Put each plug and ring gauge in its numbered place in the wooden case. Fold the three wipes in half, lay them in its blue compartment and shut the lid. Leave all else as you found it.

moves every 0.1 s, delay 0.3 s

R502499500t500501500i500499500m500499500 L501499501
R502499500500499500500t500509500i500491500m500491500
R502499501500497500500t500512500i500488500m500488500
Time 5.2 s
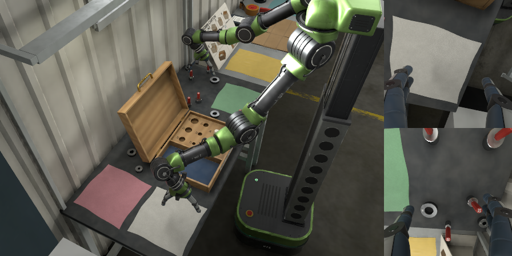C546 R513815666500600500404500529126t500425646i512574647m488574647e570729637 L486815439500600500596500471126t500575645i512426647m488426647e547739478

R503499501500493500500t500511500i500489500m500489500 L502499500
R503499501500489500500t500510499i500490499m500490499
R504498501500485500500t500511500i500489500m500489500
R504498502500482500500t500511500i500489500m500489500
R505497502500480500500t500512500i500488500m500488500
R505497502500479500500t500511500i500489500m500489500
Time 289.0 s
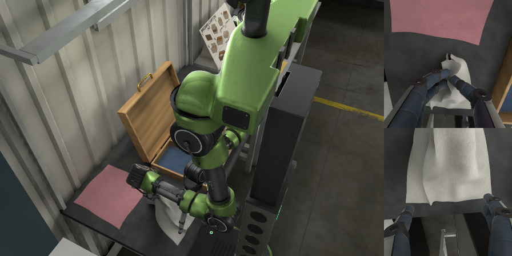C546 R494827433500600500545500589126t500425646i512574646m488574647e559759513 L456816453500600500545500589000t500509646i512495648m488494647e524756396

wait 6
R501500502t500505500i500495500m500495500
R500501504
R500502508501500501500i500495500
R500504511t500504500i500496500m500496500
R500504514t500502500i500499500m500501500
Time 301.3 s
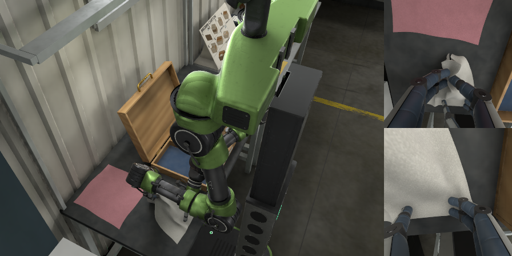C546 R499838453500600502545498589068t500423644i512509646m488508645e570757521 L456816453500600500545500589000t500509646i512495648m488494647e524756396

hold
hold
hold
R501500501500500500500t500516504i500526503m500527503
R502499502t500528500i500552499m500553499
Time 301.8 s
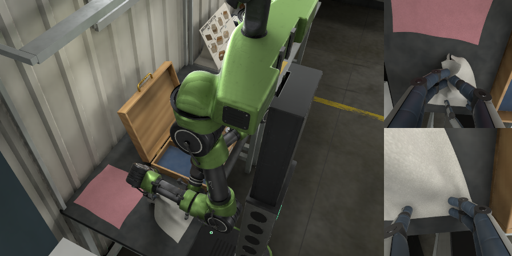C546 R500838455500600502545498589068t500423644i512509645m488508645e572756522 L456816453500600500545500589000t500509646i512495648m488494647e524756396

R502498502500500499500t500522499i500564496m500565496
R503498502t500504499i500568485m500570485
R501496500t500489500i500553481m500542489
R500496499t500485501i500511498m500507500
R501498500t500489500i500501502
R502498500i500497503m500495504
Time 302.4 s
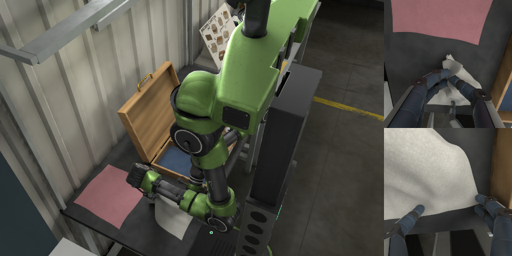C546 R501837456501600502545498589106t500445645i512569645m488569644e573756522 L456816453500600500545500589000t500509646i512495648m488494647e524756396

R501498498i500496502m500494503
R500499497i500496503m500494503
R498500496i500494502
R498500495
R498500495
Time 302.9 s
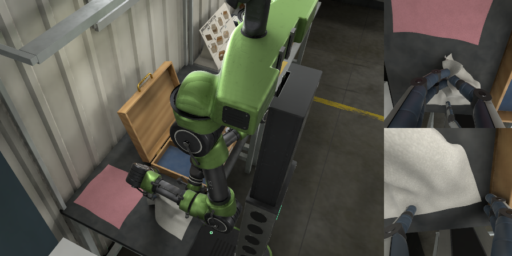C546 R500836455501600502545498589126t500429646i512576645m488575645e572756522 L456816454500600500545500589000t500509646i512495648m488494647e524756396

R499500495m500499500
R499500496
R499499496
R499499496
R499500496
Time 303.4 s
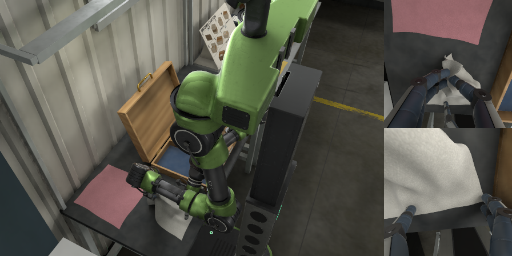C546 R500836453501600502545498589124t500429646i512570647m488571647e571757521 L456816453500600500545500589000t500509646i512495648m488494647e524756396

R499500496
R499500496
R499500496
R499500496
R499500497
